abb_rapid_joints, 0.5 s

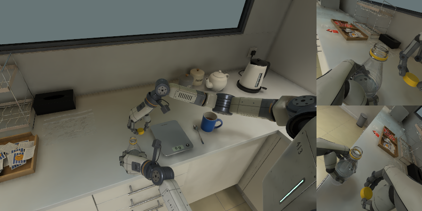R joints 55 29 -39 69 60 -73 -19, 572 -155 163, -5 -3 -100, 76 64 -6, 24, tips 15 27 124, 24 65 125, 6 66 125, -10 43 56, -22 42 51. L joints 27 5 -45 76 -9 -37 102, 561 -78 96, 35 -73 -59, -90 -44 1, 40, tips 16 -20 124, 20 -72 125, 4 -78 125, -13 -82 121, -28 -88 110. Torso joints 740. Camera 309 338 754, 28 -73 -63, -92 -39 5
T_ROB_R: MoveAbsJ [55.0,28.7,-39.3,68.8,60.3,-72.8,-19.3], vmax, fine, tool0;
T_ROB_R: g_MoveTo 24.0;
T_ROB_R: Set_thumb [14.9,26.8,123.9];
T_ROB_R: Set_index [23.7,65.3,125.2];
T_ROB_R: Set_middle [6.0,66.2,124.9];
T_ROB_R: Set_ring [-10.0,43.1,55.6];
T_ROB_R: Set_little [-22.0,41.7,50.7];
T_ROB_L: MoveAbsJ [26.9,4.8,-44.9,76.2,-9.1,-36.6,102.4], vmax, fine, tool0;
T_ROB_L: g_MoveTo 39.8;
T_ROB_L: Set_thumb [15.7,-20.5,123.7];
T_ROB_L: Set_index [20.5,-72.3,124.7];
T_ROB_L: Set_middle [3.6,-78.2,125.0];
T_ROB_L: Set_ring [-13.0,-82.4,121.2];
T_ROB_L: Set_little [-27.6,-87.7,109.7];
Set_torso [739.7];

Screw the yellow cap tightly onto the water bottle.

T_ROB_R: MoveAbsJ [66.1,22.6,-38.2,54.3,71.9,-82.8,-42.5], vmax, fine, tool0;
T_ROB_R: g_MoveTo 8.9;
T_ROB_R: Set_thumb [17.0,43.1,119.3];
T_ROB_R: Set_index [22.3,56.3,122.4];
T_ROB_R: Set_middle [5.6,58.4,122.3];
T_ROB_R: Set_ring [-9.9,42.6,55.8];
T_ROB_R: Set_little [-21.6,41.7,50.6];
T_ROB_L: MoveAbsJ [26.9,4.9,-44.9,76.3,-9.0,-36.8,102.3], vmax, fine, tool0;
T_ROB_L: g_MoveTo 24.9;
T_ROB_L: Set_thumb [17.3,-50.5,114.8];
T_ROB_L: Set_index [20.1,-55.6,121.0];
T_ROB_L: Set_middle [4.0,-67.3,122.3];
T_ROB_L: Set_ring [-12.6,-78.1,121.2];
T_ROB_L: Set_little [-27.7,-88.8,109.7];
